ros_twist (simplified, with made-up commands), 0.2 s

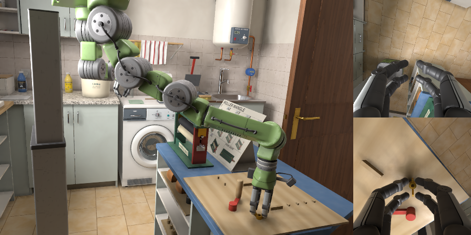R 495 -543 38, 0 0 -100, -78 -63 0, 12, tips 18 -14 146, 18 14 146, -18 14 146, -18 -14 146. L 326 596 235, 0 0 -100, 99 11 0, 16, tips 18 16 147, 18 -16 147, -18 -16 147, -18 16 147. Base. Camera -118 -1154 524, 42 88 -23, 91 -42 6

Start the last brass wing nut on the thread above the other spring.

right_twist: {linear: {x: 0.001, y: -0.001, z: -0.025}, angular: {x: 0.00, y: 0.00, z: 0.00}}
right_gripper: {position: 0.005}
right_thumb: {thumb_x: 0.000, thumb_y: 0.010, thumb_z: 0.000}
right_index: {index_x: 0.000, index_y: -0.007, index_z: 0.000}
right_middle: {middle_x: 0.000, middle_y: -0.007, middle_z: 0.000}
right_ring: {ring_x: 0.000, ring_y: 0.007, ring_z: 0.000}
left_twist: {linear: {x: 0.000, y: 0.000, z: 0.000}, angular: {x: 0.00, y: 0.00, z: 0.00}}
left_gripper: {position: 0.016}
left_thumb: {thumb_x: 0.000, thumb_y: 0.000, thumb_z: 0.000}
left_index: {index_x: 0.000, index_y: 0.000, index_z: 0.000}
left_middle: {middle_x: 0.000, middle_y: 0.000, middle_z: 0.000}
left_ring: {ring_x: 0.000, ring_y: 0.000, ring_z: 0.000}
cmd_vel: {linear: {x: 0.000, y: 0.000}, angular: {z: 0.00}}
